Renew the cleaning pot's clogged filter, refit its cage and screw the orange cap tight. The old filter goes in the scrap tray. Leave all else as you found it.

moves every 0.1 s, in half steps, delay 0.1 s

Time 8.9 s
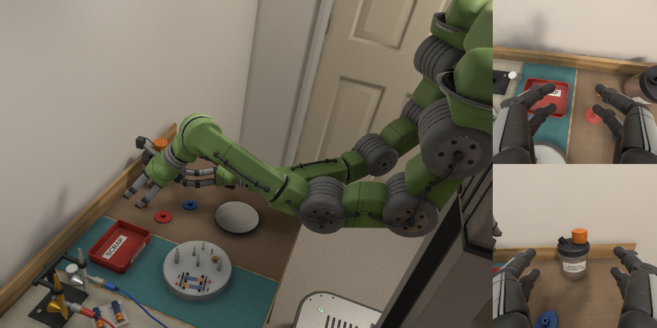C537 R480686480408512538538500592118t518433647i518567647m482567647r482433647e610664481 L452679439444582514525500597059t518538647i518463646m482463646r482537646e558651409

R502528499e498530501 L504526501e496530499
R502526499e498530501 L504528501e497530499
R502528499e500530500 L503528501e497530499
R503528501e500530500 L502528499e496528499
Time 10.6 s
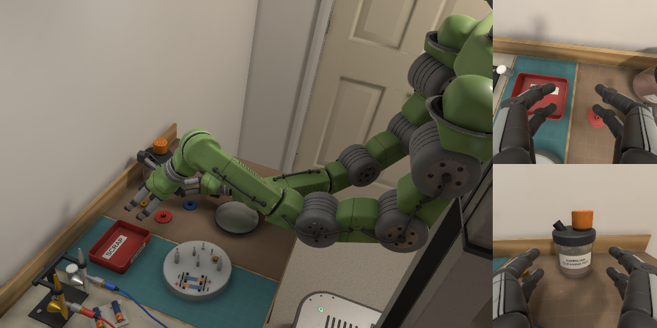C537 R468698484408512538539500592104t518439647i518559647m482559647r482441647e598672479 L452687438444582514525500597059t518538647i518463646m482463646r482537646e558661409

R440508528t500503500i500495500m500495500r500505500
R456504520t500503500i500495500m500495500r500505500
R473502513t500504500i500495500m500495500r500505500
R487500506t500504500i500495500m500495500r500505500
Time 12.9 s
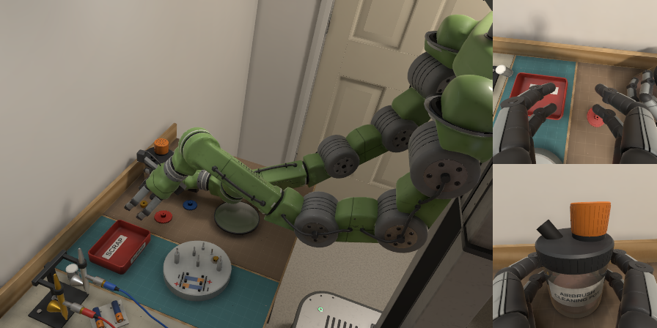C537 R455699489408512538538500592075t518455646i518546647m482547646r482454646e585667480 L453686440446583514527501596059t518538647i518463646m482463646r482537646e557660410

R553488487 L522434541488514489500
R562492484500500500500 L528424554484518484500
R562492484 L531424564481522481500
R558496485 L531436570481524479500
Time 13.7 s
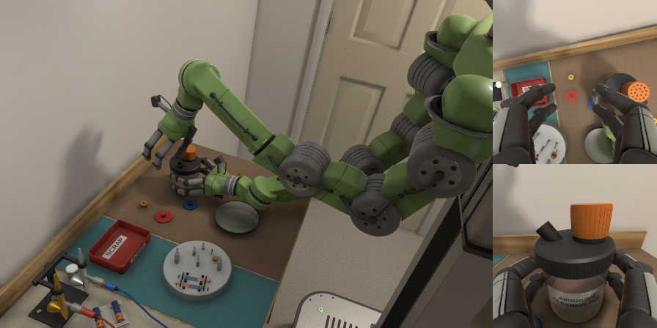C537 R473699485408513538538500592073t518456646i518545647m482546646r482455646e603673481 L464665462470595508554511583059t518538647i518463646m482463646r482537646e547638424

R501500497 L532496567488528476500
L533498569489528478500
R502500499 L533500569491528478500
L531498564493526479500
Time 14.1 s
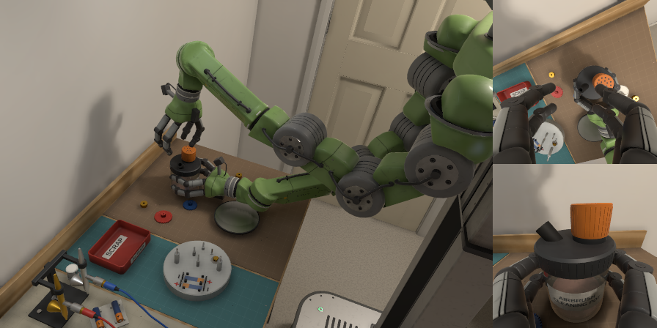C537 R473700484408512538538500592073t518456646i518545647m482546646r482455646e603673481 L471665477487599503571507570059t518538647i518463646m482463646r482537646e542625433

L528498554496522480500e476460542
L521498539498516486500e481476531
L514500523498510492500e487484519
L508498510e492490509
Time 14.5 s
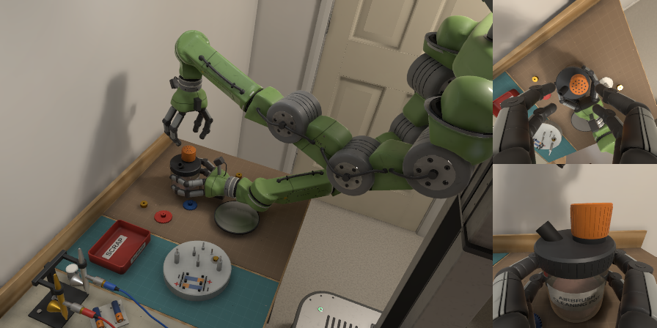C537 R473700484408512538538500592073t518456646i518545647m482546646r482455646e603674481 L476665487500600500581500558059t518538647i518463646m482463646r482537646e538615442

Le495496504
hold
L502498499
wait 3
L504508499t500495500i500505500m500505500r500495500
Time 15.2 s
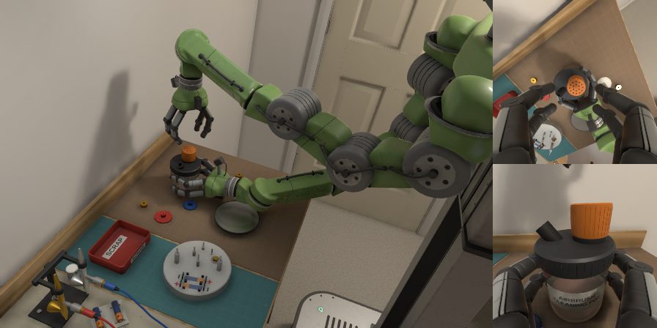C537 R473700484408512538538500592073t518456646i518545647m482546646r482455646e603674481 L476665488500600500581500558059t518538647i518463646m482463646r482537646e538615443

L506518500
L506536500t500495500i500505500m500505500r500495500
L506546500t500495500i500505500m500505500r500495500
L504552501t500495500i500505500m500505500r500495500
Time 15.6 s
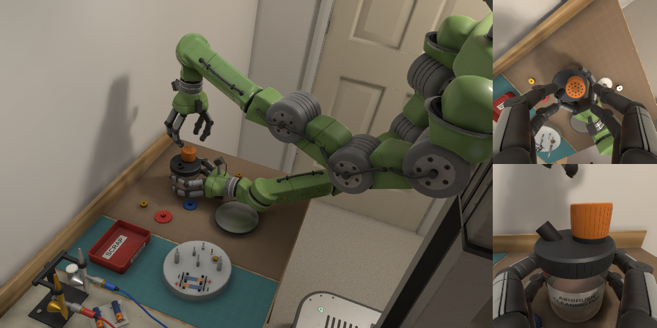C537 R473700484408512538538500592073t518456646i518545647m482546646r482455646e603674481 L476669488500600500581500558050t518533647i518467646m482467646r482533646e538618443

L504544501t500495500i500505500m500505500r500495500
L502534499t500495500i500505500m500505500r500495500
L501522497t500495500i500505500m500505500r500495500
L502512499t500495500i500505500m500505500r500495500
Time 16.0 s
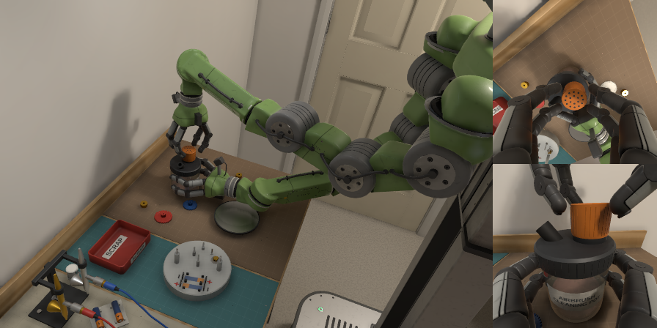C537 R473700484408512538538500592073t518456646i518545647m482546646r482455646e603674481 L477679488500600500581500558036t518526647i518474646m482474646r482526646e539624443

Lt500495500i500505500m500505500r500495500
L504498499t500495500i500505500m500505500r500495500
Lt500495500i500505500m500505500r500495500
Lt500495500i500505500m500499500r500495500
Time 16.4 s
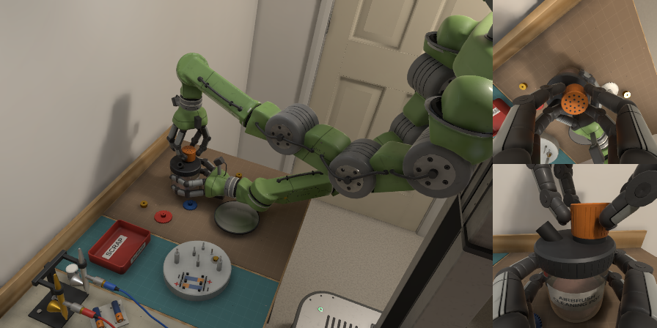C537 R473700484408512538538500592073t518456646i518545647m482546646r482455646e603674481 L477680488500600500581500558025t518520647i518479646m482478647r482521646e539625443

Lt500495500i500505500r500500499
Lt500495498i500507497m500509497r500492497
Lt500485493i500522490m500526489r500477490
Lt500479489i500531484m500532485r500469485
Li500529486m500529487
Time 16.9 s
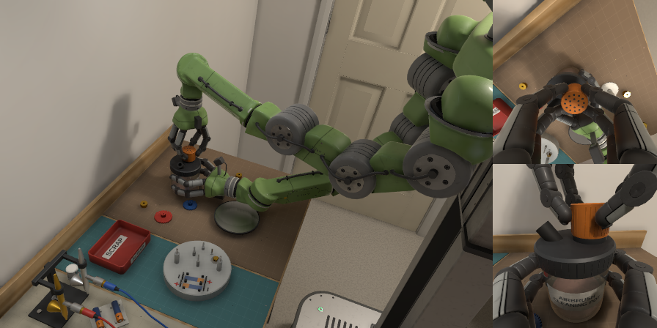C537 R473700484408512538538500592073t518456646i518545647m482546646r482455646e603674481 L477680488500600500581500558016t519515646i518483646m482481646r482518646e539625442

Lt499481491r500471486
hold
hold
L502494499
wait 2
L504494499502478499500i500528486
L504494499502452499500t499480491i500530485m500530486r500469485
L504494499500422500500t499477489i500533482m500534483r500466482
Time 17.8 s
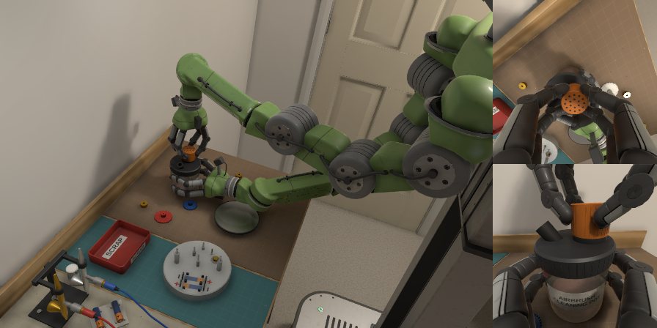C537 R473700484408512538538500592073t518456646i518545647m482546646r482455646e604674481 L477680488500600500575500566014t519514646i518484645m482482646r482517645e539626442

L504494499500404500500t499475486i500536478m500537479r500463478
L504494499500394500500t499474485i500538476m500539478r500462477
L504494499500390500500
L504494499500390500500m500538478
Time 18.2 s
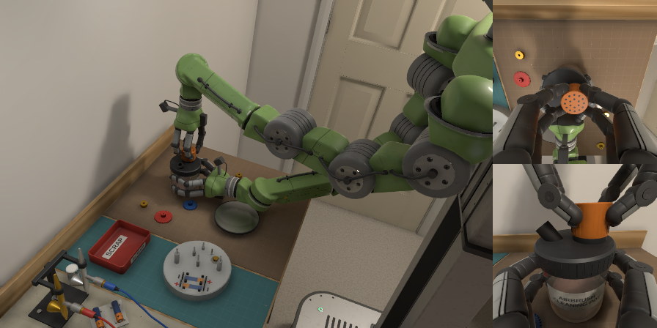C537 R473700484408512538538500592073t518456646i518545647m482546646r482455646e604674481 L477680488501600500528500596013t519514645i518484645m482482646r482517645e539628443

L504494499501392502500
L504494499501392502500
L504494499500394500500
L503494501500392500500
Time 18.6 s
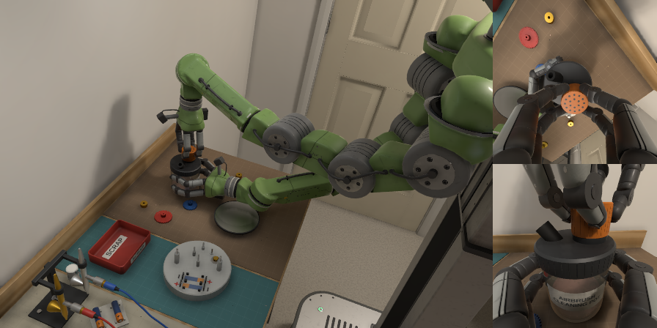C537 R473700484408512538538500592073t518456646i518545647m482546646r482455646e604674481 L477680488500600500453500588013t519514645i518484645m482482645r482517645e538632443

L503494501500392500500
L504494499500392500500
L504494499500392500500
L502494499500392500500
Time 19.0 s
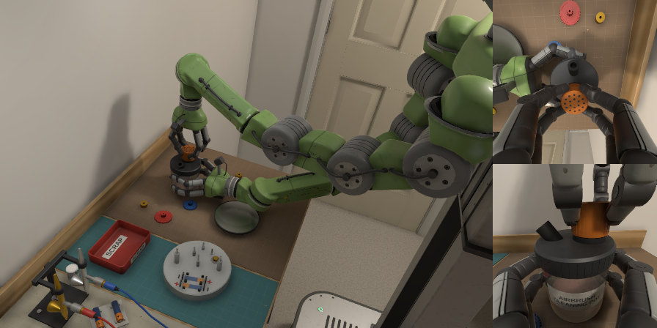C537 R473700485408512538538500592073t519456646i518545647m482546646r482455646e604674481 L477680488500600500405500531013t519514645i518484645m482482646r482517645e538633443

L503494501500392500500
L504494499501392502500
L504494499499392503500
L502494499500392500500
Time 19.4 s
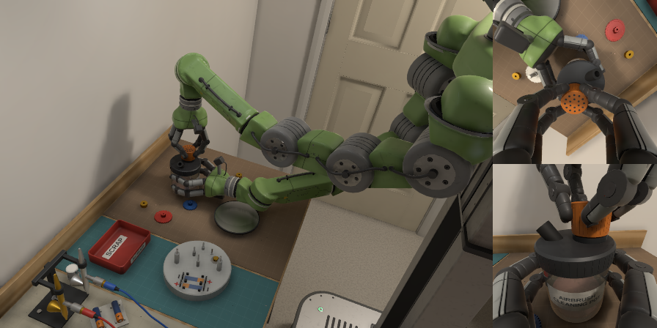C537 R473700485408512538538500592073t519456646i518545647m482546646r482455646e604674481 L477680488500600500414500448013t519514645i518484645m482482645r482517645e538635443

L502494499500394500500
L502494499500392500500
L502494499500392500500
L502494499500392500500
